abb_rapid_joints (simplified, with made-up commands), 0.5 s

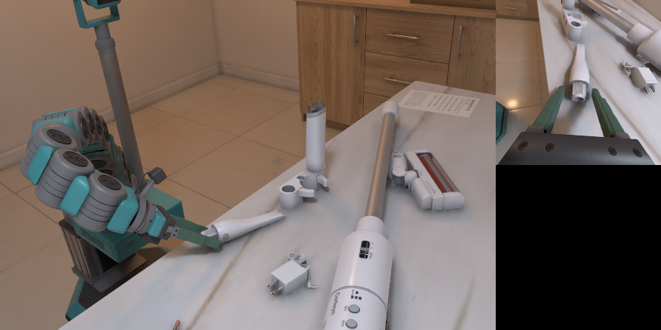R joints 34 13 2 11 48 34 77, 663 -139 23, 34 70 -63, 93 -33 14, 54. Torso joints 209. Camera 1279 -619 627, -61 61 -50, 74 67 -9
MoveAbsJ [34.3,13.5,2.0,10.9,48.4,34.0,77.2], v10, fine, tool0;
g_MoveTo 53.6;
Set_torso [209.0];

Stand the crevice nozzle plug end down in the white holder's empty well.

MoveAbsJ [35.5,12.4,-2.0,10.4,44.4,33.2,81.8], v40, fine, tool0;
